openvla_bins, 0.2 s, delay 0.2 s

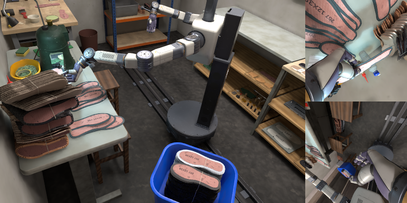R -27 -608 1907, -4 64 -77, -20 75 63, 47, tips 15 15 124, 21 77 125, 5 77 125, -12 78 122, -27 80 109. L -529 -134 1332, -88 22 -41, 5 -83 -55, 0, tips 15 -35 124, 21 -50 125, 4 -51 124, -13 -47 121, -28 -49 109. Base. Camera 1706, 6 -76 -65

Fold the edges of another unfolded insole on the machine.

128 128 128 128 128 128 125 128 128 128 128 128 128 128 128 128 128 128 128 128 128 128 125 128 128 127 144 141 1 128 128 128 128 128 128 128 128 128 128 128 128 128 128 128 128 128 128
